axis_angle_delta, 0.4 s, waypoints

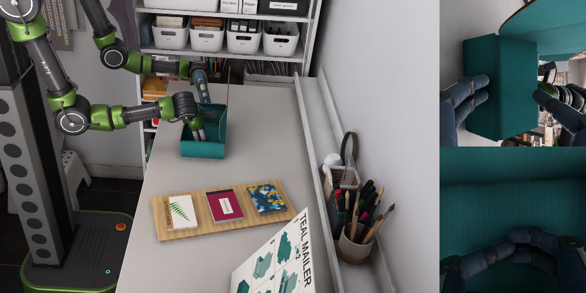R 556 -33 2, 31 11 -94, 6 -99 -10, 0, tips 0 -6 126, 12 4 130, -12 2 125. L 555 95 90, 29 -88 -37, -12 -42 90, 57, tips 0 34 139, 12 -40 146, -12 -40 146. Base. Camera 608 -1318 923, 0 81 -59, 100 3 5

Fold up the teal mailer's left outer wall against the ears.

right position: -0.2 0.1 -1.3; rotation: 1.00 0.04 0.02 0.8; gripper: 0.0; thumb: 0.0 -0.2 0.1; index: 0.0 -0.1 0.0; middle: 0.0 0.3 0.5
left position: 0.2 -0.2 -0.7; rotation: 0.26 0.75 -0.61 0.2; gripper: 4.8; thumb: 0.0 -0.5 -0.3; index: 0.0 0.5 -0.1; middle: 0.0 0.6 0.0
base: 0.0 0.0 0.0
